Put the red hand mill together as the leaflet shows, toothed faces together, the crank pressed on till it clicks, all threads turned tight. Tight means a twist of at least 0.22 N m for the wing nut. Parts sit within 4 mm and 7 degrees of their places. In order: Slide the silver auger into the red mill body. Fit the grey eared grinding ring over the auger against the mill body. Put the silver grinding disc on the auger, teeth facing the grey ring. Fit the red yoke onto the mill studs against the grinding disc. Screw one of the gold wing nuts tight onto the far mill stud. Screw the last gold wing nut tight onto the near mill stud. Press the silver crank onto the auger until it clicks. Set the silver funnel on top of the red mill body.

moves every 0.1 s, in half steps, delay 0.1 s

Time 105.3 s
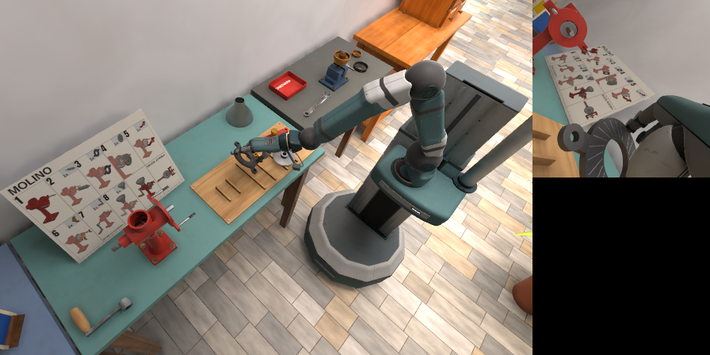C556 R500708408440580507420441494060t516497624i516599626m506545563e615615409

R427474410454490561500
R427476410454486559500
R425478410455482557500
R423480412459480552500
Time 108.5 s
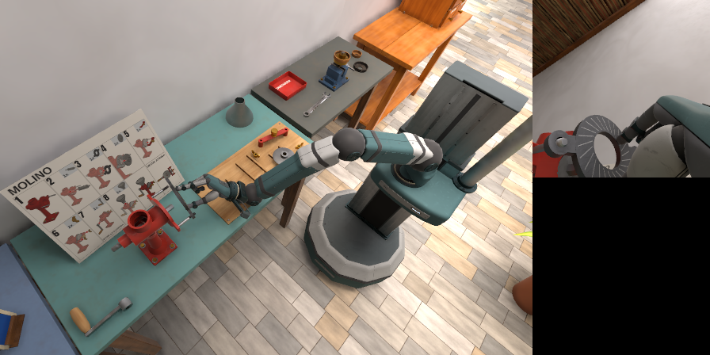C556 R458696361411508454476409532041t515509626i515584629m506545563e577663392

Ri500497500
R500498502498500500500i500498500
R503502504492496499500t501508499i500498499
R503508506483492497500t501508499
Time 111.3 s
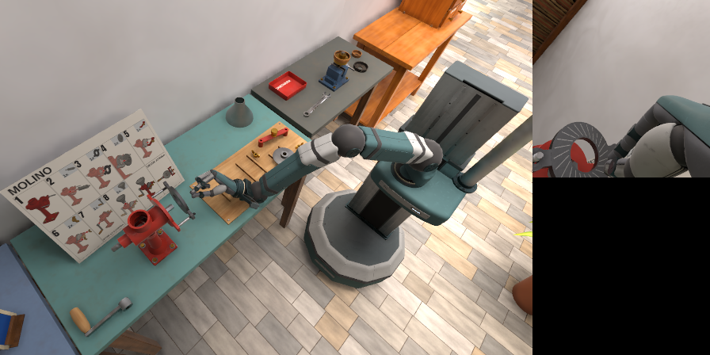C556 R464700367418500443464423552000t515540624i517551625m506544570e577662394

R498502500495498497500
R490500492
R490500490500498500500
R492502491i500497499
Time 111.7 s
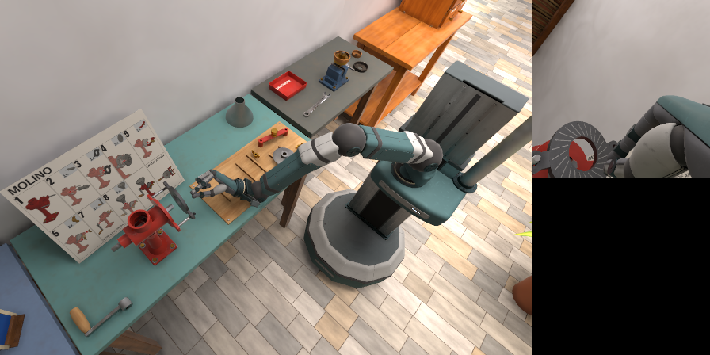C556 R463700367419500441461425554000t515539625i517551625m506544568e577661395

hold
hold
Rt500504498i501497499
hold
R505498505
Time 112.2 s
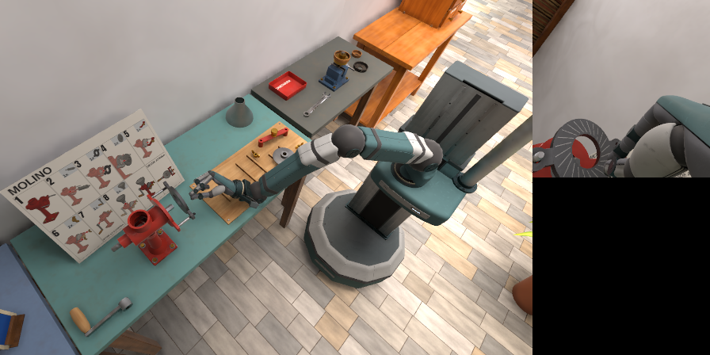C556 R463701366419500441461425553000t515539624i517550625m506544568e577662394

R510498510t500504499i500499500
R513500514500502500500m500500501
R512500512
R510500508m499500500
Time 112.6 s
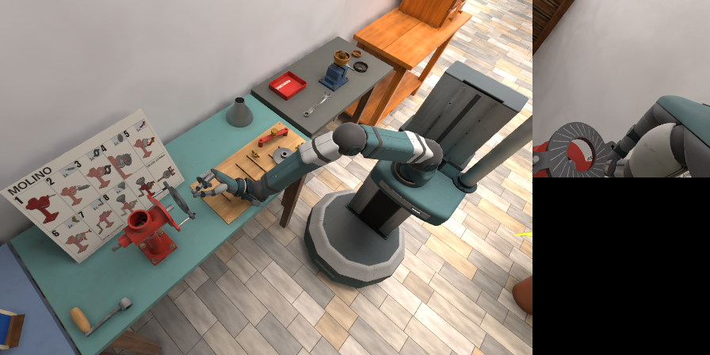C556 R465701368419500442461425554000t515539624i517551626m506544569e577660395

R505498503498500500500m500500499
hold
hold
R505504507495498495500
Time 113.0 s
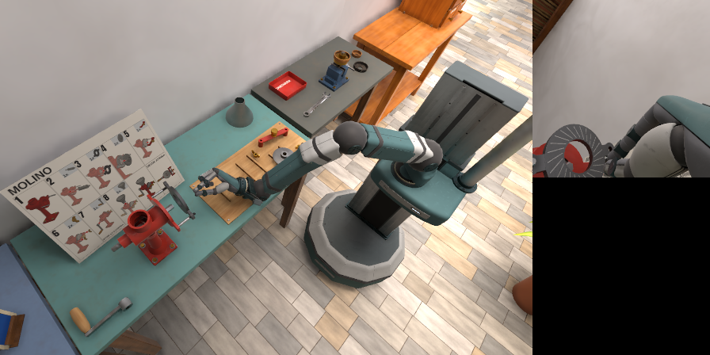C556 R465700369419500442461426554000t515540624i517551626m506544568e578659395

R513510514488496490500
R515510518486494488500
R513510514486496490500
R503504504
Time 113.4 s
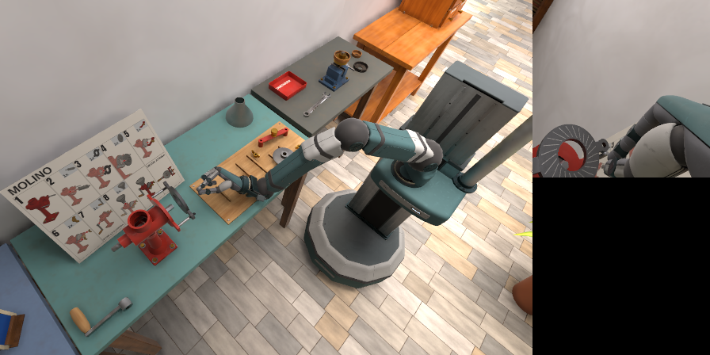C556 R468702372420500439455433559000t515540624i517551626m506544568e578657396

R495502495498498498500
R490500490
R490500490
R493500493
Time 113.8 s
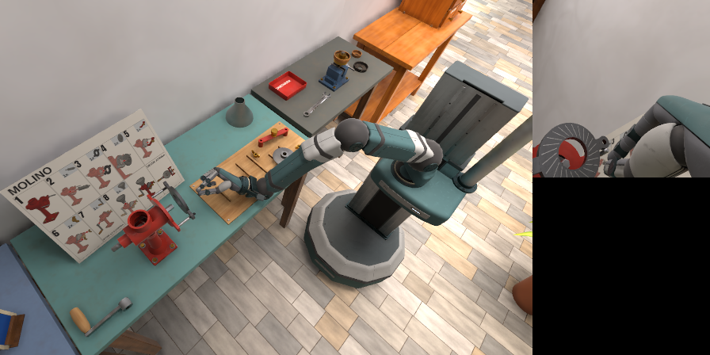C556 R467702371421500438453435560000t515540624i517551626m506544568e578657396

hold
hold
hold
R507500507
R513500514
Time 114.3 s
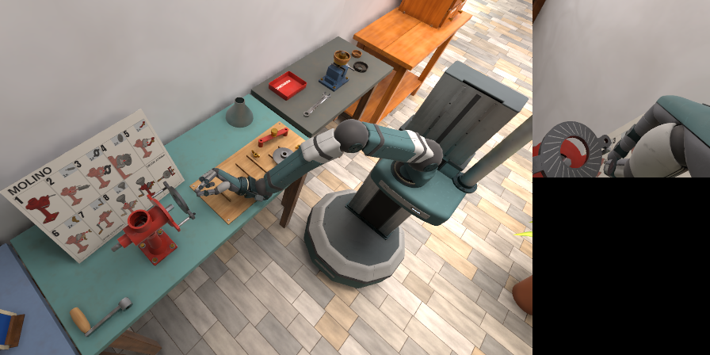C556 R466703370421500438453435559000t515540624i517551626m506544568e578658396

R515498514
R510500510
R505500507500500500500
hold
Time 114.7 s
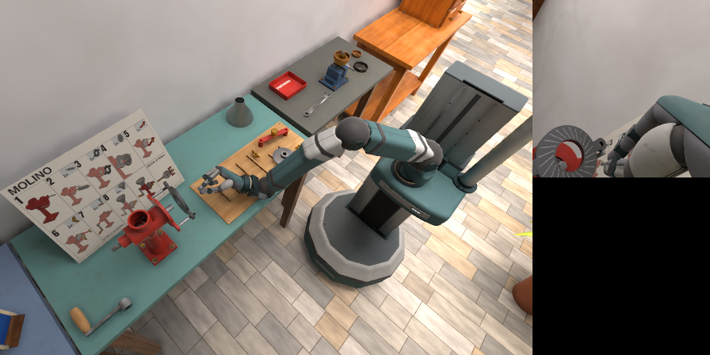C556 R469703372421500439454435560000t515540624i517551626m506544568e579656397

hold
hold
R507504507493498495500
R515510514488496490500
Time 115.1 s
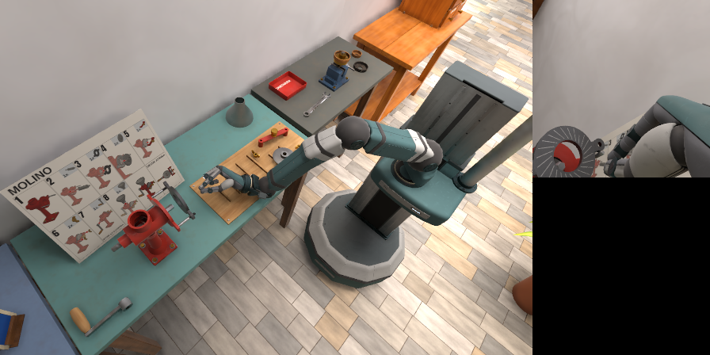C556 R469703373421500439453435560000t515540624i517551626m506544568e579656397

R517510515486496488500
R515510514486496490500
R505506503
R493502495498498498500
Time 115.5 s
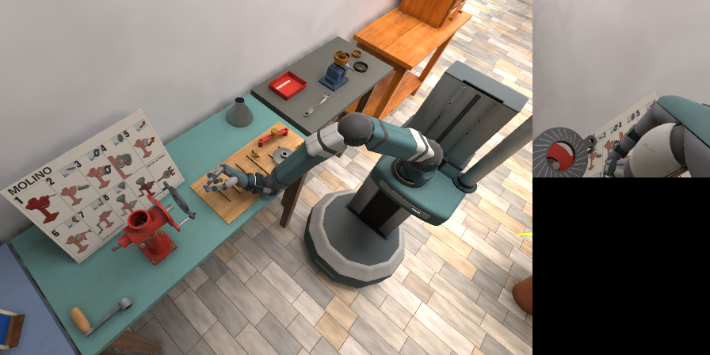C556 R472705376423499437447445565000t515540624i517551626m506544568e580653398

R488500490
R490500490
R495500493
hold
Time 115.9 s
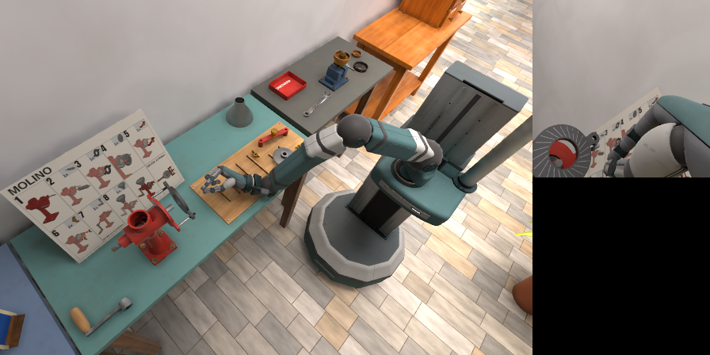C556 R470705374423500436446446565000t515540624i517551626m506544568e579654397

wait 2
R505498507
R512498512
R515500514498502498500
R510502512
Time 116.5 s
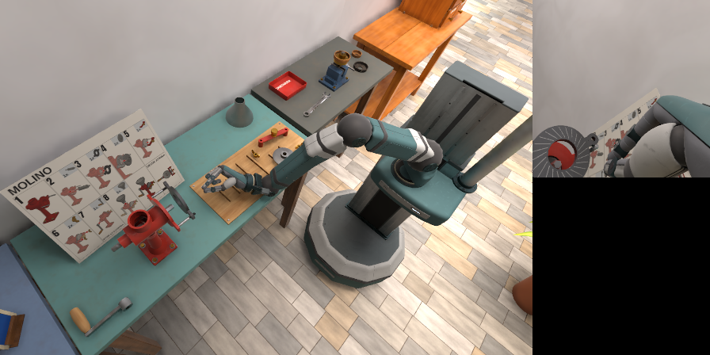C556 R471705375423500436447446565000t515540624i517551626m506544568e580653398

R505500507
hold
hold
hold
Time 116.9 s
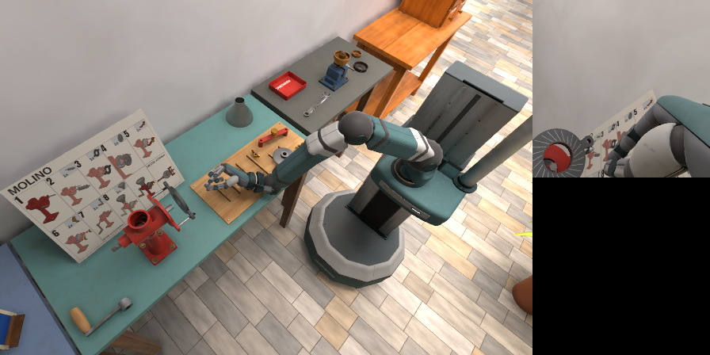C556 R473705377423500437447447566000t515540624i517551626m506544568e580652399

R507506505493498497500
R516510511488498492500
R519512515486498488500
R517510513486498490500
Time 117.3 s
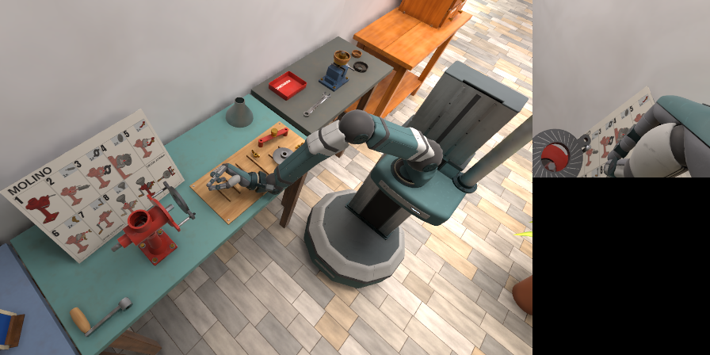C556 R475706378423499436444452568000t515540624i517551626m506544568e581651399

R505506503491498494500
R493502495
R488500490500498500500
R488500490
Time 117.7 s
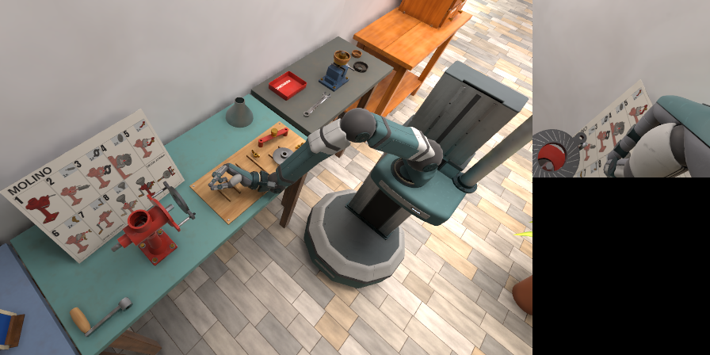C556 R475707379424498435441458569000t515540624i517551626m506544568e581650400

hold
hold
R500500498
hold
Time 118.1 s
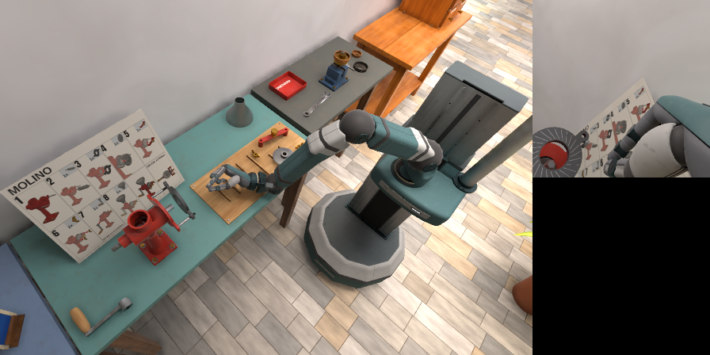C556 R474707378425498434441458569000t515540624i517551626m506544568e581651399

R502500500
R507500507
R513500514500502500500
R513500514
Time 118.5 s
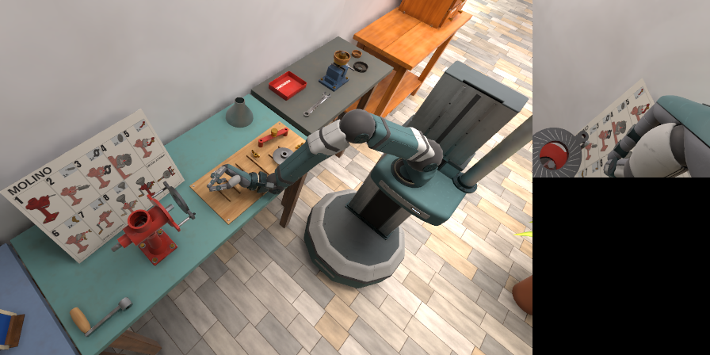C556 R476707379424499435441458569000t515540624i517551626m506544568e581650399

R510498512
hold
R503500504500500500500
hold
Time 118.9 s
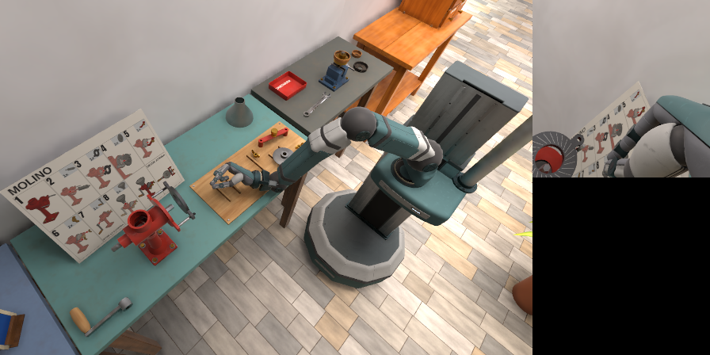C556 R477707380424498435442458570000t515540624i517551626m506544568e582649400

hold
R495494493502500502500t500503499
R487488486507500503500t500490502i499511502m500500502
R485486482511500504500t500465502i498537502m500500504
R485486484511500504500t500451499i498548499m500500506
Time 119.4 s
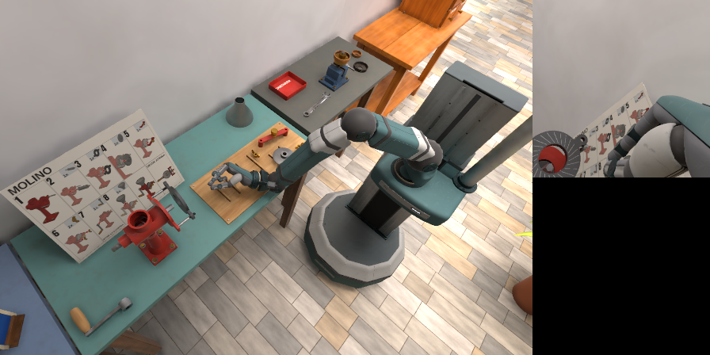C556 R475705378424500435443454568008t515530626i516562628m506544570e581650399

R485486484509500504500t500456497i499544496
R485488482509500504500
R485488482511500504500
R485488484511502502500t500497499
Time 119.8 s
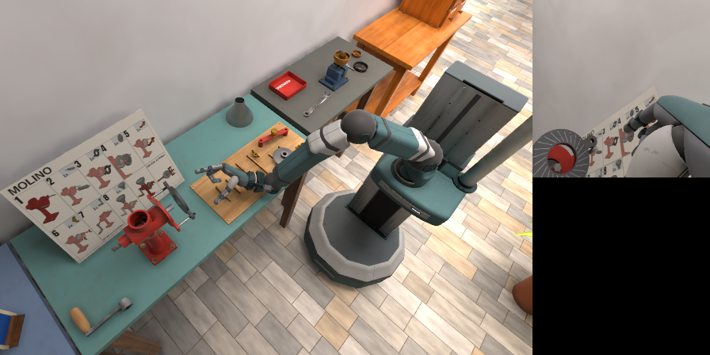C556 R472703375423502436444448565071t515489623i515605624m506544574e581650398

R485486484509502504500
R485486484509500504500t500501501
R485488482509502504500
R485488484509502504500
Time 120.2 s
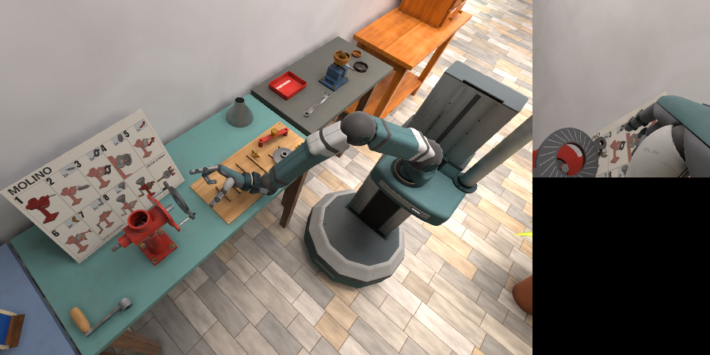C556 R468700371423504437447442561072t515487623i515606624m506544574e581651397

R485486484509502504500
R485486482511502504500
R485486482509502504500
R485488482509502504500
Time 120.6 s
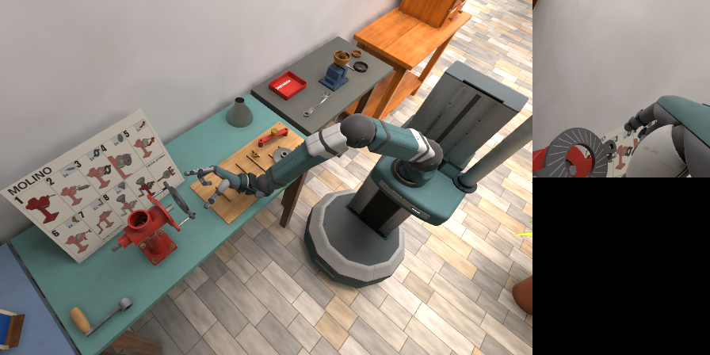C556 R465698368422506438449436558072t515488623i515606624m506544574e581652396

R485488484509502504500
R485486484509502504500
R485488484509502504500
R487488486509502503500
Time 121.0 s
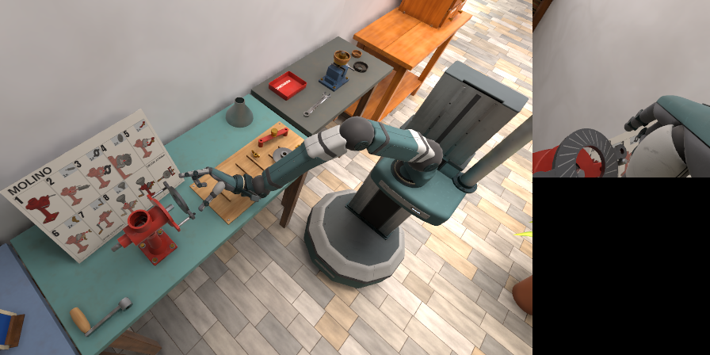C556 R462695364421508439452430554072t515488623i515606624m506544574e580654394

R492494491
hold
hold
hold
R502498500
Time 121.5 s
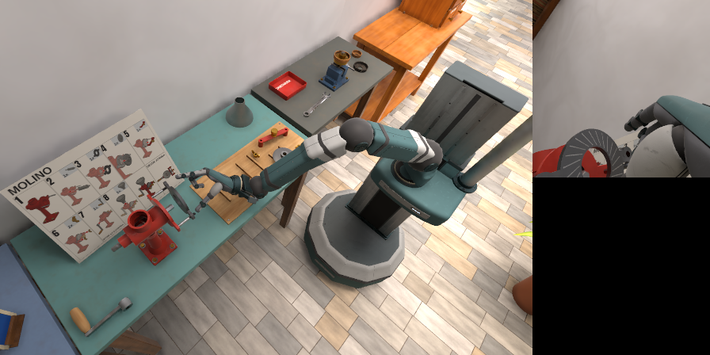C556 R461694363421509440453429552072t515488623i515606624m506544574e580654394

hold
hold
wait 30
R485500486500498502500
R473500474
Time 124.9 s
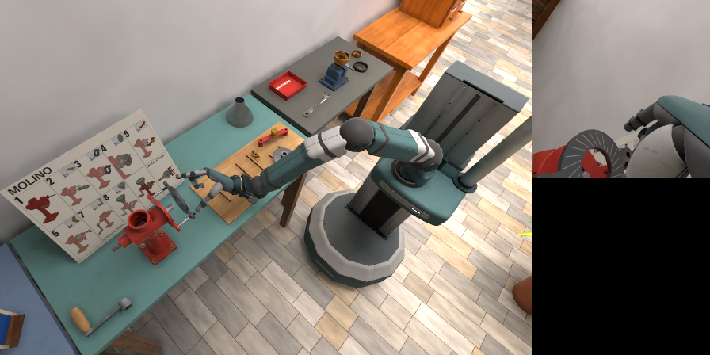C556 R461694363421509440453429552072t515488623i515606624m506544574e580654394

R472502470
R480500477500498500500t500509501i500490502
R488500488
R493500495t500508501i500491501
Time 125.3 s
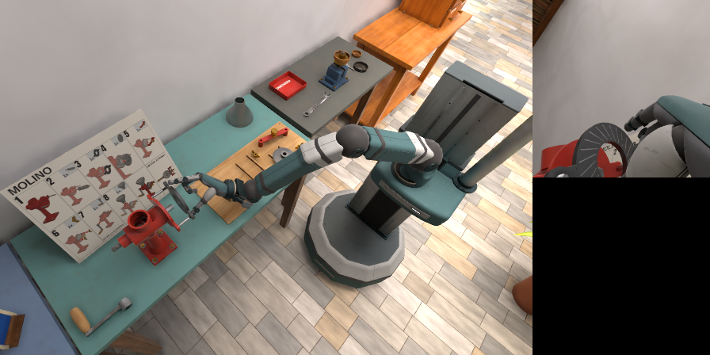C556 R456694358422508438452428551069t515490623i515604624m506544574e578659392

R498500498500500500500t500501500i500498500
Rt500508502i500493502m500500499
Rt500515502i500486502m500500497
Rt501520502i501480502
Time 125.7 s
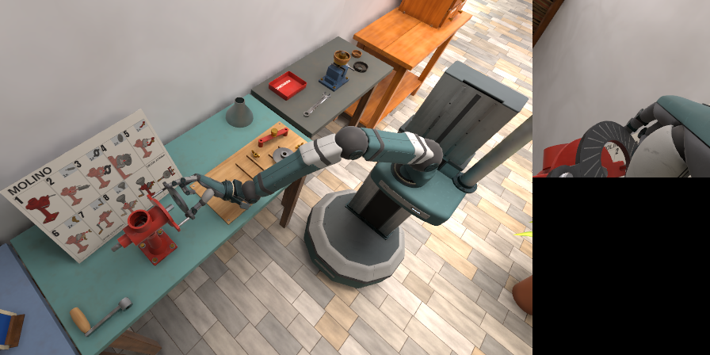C556 R455694357422508438452428551061t515495624i515599625m506544574e578660391

Rm500500497
Rm500500497
Rm500500497
Ri500481502m500500497
hold
Rm500500497
hold
